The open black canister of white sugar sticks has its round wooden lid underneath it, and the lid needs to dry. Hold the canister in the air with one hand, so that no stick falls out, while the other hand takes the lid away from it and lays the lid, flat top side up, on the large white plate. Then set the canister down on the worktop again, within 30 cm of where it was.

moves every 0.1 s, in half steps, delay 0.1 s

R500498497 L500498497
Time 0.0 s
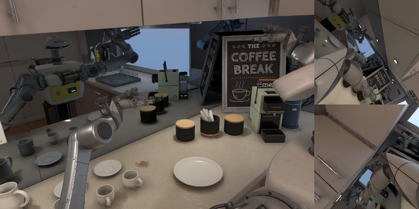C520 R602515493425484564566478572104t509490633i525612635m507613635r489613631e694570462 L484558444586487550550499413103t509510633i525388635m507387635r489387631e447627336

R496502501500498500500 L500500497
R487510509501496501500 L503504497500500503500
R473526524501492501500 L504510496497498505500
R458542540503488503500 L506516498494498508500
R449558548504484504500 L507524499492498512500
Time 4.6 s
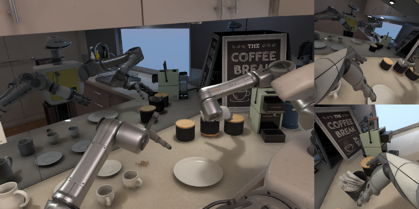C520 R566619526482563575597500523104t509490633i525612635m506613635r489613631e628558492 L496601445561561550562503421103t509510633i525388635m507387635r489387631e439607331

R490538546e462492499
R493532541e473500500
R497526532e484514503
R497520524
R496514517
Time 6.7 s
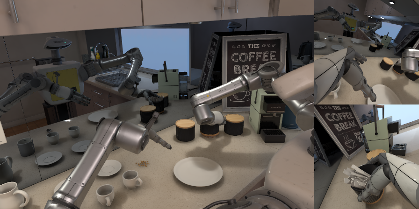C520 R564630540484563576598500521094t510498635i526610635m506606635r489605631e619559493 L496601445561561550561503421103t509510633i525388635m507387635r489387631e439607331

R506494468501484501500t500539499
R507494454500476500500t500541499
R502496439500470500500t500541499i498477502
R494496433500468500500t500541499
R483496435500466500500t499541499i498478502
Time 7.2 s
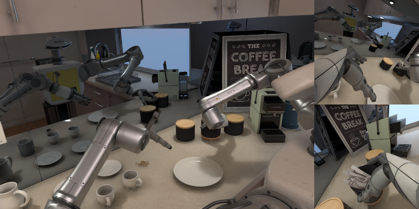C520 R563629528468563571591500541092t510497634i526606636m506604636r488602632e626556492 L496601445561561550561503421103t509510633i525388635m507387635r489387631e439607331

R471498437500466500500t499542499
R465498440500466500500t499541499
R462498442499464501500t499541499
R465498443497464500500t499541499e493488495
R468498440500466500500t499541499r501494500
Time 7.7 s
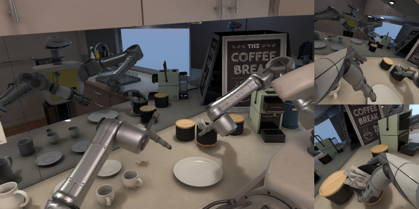C520 R554629512447563557573500568092t510497634i526606636m506604636r488602632e627554491 L496601445561561550561503421103t509510633i525388635m507387635r489387631e440607331

R475498436500468500500t498541499
R482498438500472500500t498541499
R492498461500480500500t498541499
R500498484500486500500t498541499
R502498490500490500500t498541499
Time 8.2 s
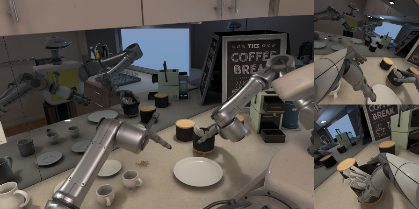C520 R548629498434563542554500584092t510497634i526606636m507604636r489602631e627552490 L496601445561561550561503421103t509510633i525388635m507387635r489387631e439607331

R502496487500494500500t498541499
R502496490500496500500t497541499i498479502
R500496494t497541499
Rt497541499
Rt497541499
Rt497541499
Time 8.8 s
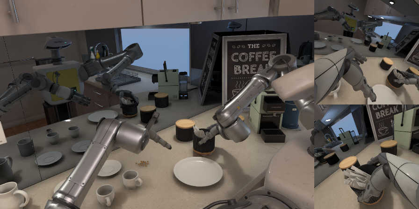C520 R548629497433563539551500586092t510497634i526605636m506604636r489602631e628552490 L496601445561561550561503421103t509510633i525388635m507387635r489387631e439607331

Rt497541499 Lt499504499i500495498m500498499
Rt496541499 Lt498513494i500486493m500489494r500494497
Rt496541499 Lt498522488i500475483m500480487r500486492
Rt496541499r501494500 Lt498523486i500474479m500474481r500479485
Rt496541499 Lt499516489m500484486r500480484
Rt496541499 Lt499508493i500493491m500492492
Rt496541499 Lt500503496i500498497m500496495r500493493
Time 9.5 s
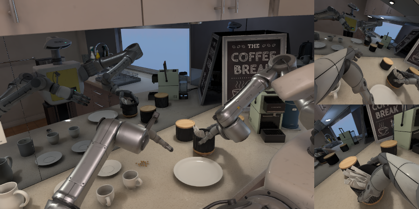C520 R548629497433563539551500586092t510497634i526605636m506604636r489602631e628552490 L496601445561561550561503421103t506537618i525359614m507361616r489363615e439607331

Rt495541499 Lm500497497r500495495
Rt495541499
R503494497t495541499 Li500502502m500502502r500502502
R503484497t495541499 L503498500t500496503i500505505m500506506r500507507
R500470497500498500500t495541498i499480502 L504500502t501493506i500508508m500509509r500510509
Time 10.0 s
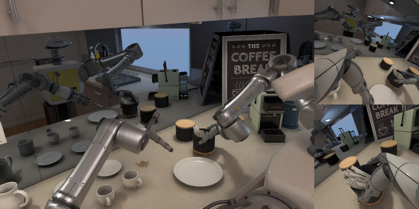C520 R548629497433563539551500586092t510497634i526605636m506604636r489602631e628552490 L496601445561561550561503421103t506539615i525358612m507358613r488358609e439607331

R501450499t495541498 L506500500t501491509i500510509m500510509r500511509
R504430499500496500500t494541498 L507500502t501488509i500511509m500511509r500511509
R509416508500494500500t494541499m501487500e561456473 L514502509500502503500t501489506i500511509m500511508r500511508
R516416518500494500500t494540499i498481502r500495501e574462469 L523508520498504504500t501489504i500508506m500505504r500505503
R529426539500494503500t494539499i498482502e593480466 L541518541495506507500m500505504r500504503
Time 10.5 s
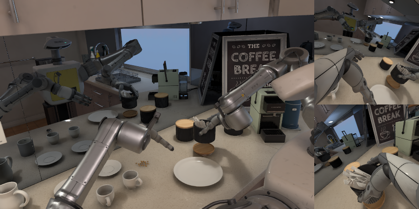C520 R549615498432563537548500588092t510496634i526605636m507604636r489601631e638544486 L497602446561562549561503421103t507525626i525373626m507374627r489375624e440607334

R541438555500492503500t494539499m500488499r500494501 L559528560495508510500t500498502i500503501m500501500
R552456571500492500500t494539499 L571532574495512510500t498497501i500509503m500505501
R559472579500494500500t494538499 L573534577494512511500t499508496i500502501m500502501
R559480581501494501500t493538500i498483502m500488500r501495500 L573534577495512512500t500504497
R558482580501494501500t493537500 L573534577495512512500t500502498
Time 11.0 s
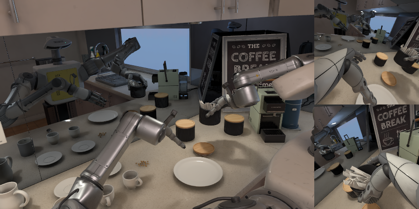C520 R559601513430563533542500591092t510496634i526605636m507604636r489601632e665544476 L512610463561569540553503415103t508519629i525383631m507380630r489379627e445608356

R554484573500494500500t493537500 L573534577495512512500t500497500i500499500
R549484564t493538499 L572534575495512512500t500497501i500501500m500501500
R535488546503498500500t493539499r500494500 L568532571496512511500t499484505i500509503m500506501e559498584
R521492527503498500500t493539499 L563528565495510510500t500499500i500499500m500500501e562504576
R509494508t493539499 L545520545498506507500t499497501i500499500m500500501e549502555
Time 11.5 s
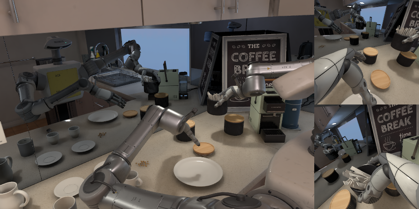C520 R573598533428563529538500593092t510496634i526605636m507604636r489601631e680550469 L534621486556578528540503409103t509513630i525385632m506383631r489379627e462607385

R503494500t493538499r501495501 L528512526500504506500t499506498i500495498m500497499
Rt493538499i499483502 L512502511i500498499
Rt493538499r501494500
Rt492538499r501495500 L500498497
Rt492538499
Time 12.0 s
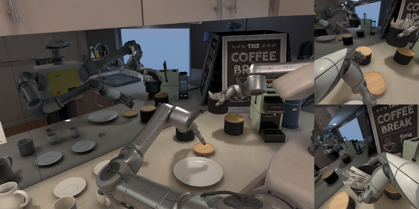C520 R573598534428563529538500593092t510496634i526605636m507604636r489601632e680550468 L539624491555580525538503407103t508518628i525380630m507380631r489379627e466606390

Rt492537499r500494500
Rt492537499
R499494493t492537499i498484502
Rt492537499r501495501 L499496493
Rt492537500m500489500r501496501
Rt492536500r501494501
Rt491536500r501495500
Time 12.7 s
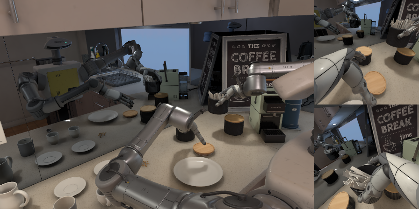C520 R573598534428563529538500593092t510496634i526605636m507604636r489601632e680550468 L539624491555580525538503408103t508518628i525380630m507379631r489379627e466607390

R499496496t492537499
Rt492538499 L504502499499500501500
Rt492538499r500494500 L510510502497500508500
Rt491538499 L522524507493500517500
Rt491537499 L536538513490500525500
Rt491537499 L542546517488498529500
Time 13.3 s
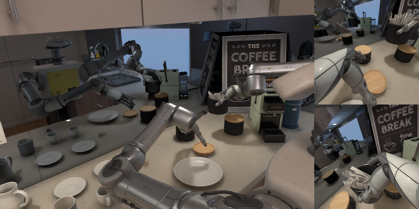C520 R573598534428563529538500593092t510496634i526605636m507604636r489601632e680550469 L541627492550584523538503407103t508518628i525380630m507379631r489379627e469605393

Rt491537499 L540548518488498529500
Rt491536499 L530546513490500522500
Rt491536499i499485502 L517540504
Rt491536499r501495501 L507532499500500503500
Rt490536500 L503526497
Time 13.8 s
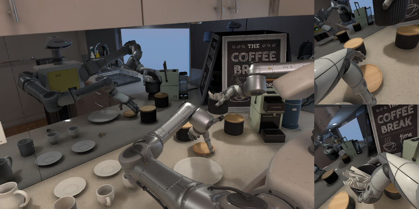C520 R573598534428563529538500593092t510496634i526605636m507604636r489601631e680550469 L549640496532594514537501407103t508518628i525380630m506379631r489379627e480601403

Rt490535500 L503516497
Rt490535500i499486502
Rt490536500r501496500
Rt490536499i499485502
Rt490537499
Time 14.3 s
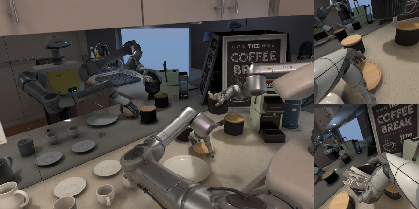C520 R573598534428563529538500593092t510496634i526605636m507604636r489601632e680550469 L550645497531594514537502407103t508518628i525380630m506379631r489379627e481603403

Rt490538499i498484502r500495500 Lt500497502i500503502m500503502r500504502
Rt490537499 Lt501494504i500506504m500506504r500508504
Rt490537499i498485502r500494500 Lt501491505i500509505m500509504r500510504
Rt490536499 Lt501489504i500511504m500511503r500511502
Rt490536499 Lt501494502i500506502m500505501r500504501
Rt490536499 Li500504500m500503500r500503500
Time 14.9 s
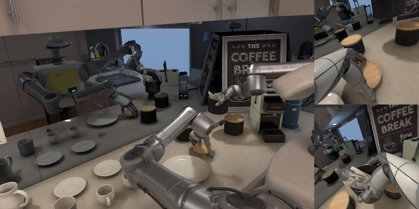C520 R573598534428563529538500593092t510496634i526605636m507604636r489601632e680550469 L550644497531594515537502407103t509509633i525389635m506389635r489390631e481603403

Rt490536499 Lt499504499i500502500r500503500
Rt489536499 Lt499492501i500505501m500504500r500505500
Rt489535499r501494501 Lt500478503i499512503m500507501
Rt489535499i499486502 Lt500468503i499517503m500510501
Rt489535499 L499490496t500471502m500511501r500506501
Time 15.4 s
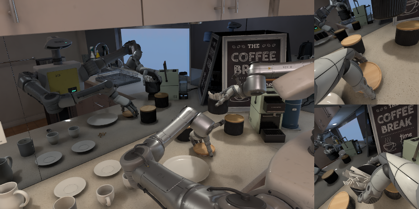C520 R573598534428563529538500593092t510496634i526605636m507604636r489601632e680550469 L550644497531594515537502407096t509505634i525394636m506392635r489395631e481603403

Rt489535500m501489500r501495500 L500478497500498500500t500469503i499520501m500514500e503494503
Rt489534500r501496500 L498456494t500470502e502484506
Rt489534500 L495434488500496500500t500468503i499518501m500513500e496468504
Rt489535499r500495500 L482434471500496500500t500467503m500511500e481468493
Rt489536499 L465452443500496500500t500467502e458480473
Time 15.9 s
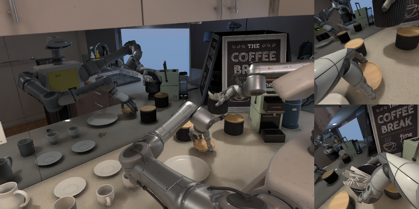C520 R573598534428563529538500593092t510496634i526605636m508604636r490601632e680550469 L549636496531594515539502408095t509506634i525396636m507393635r489397632e480599403

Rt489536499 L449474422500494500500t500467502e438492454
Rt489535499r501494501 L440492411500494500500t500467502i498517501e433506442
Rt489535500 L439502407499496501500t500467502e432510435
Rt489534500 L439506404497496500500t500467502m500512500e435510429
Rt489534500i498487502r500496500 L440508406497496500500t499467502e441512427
